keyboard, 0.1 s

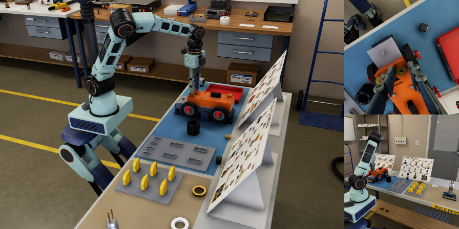R 94 708 1446, 0 100 0, 59 0 81, 32. Base. Camera 848, -1 51 86, 100 3 0

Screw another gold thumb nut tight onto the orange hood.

> q12
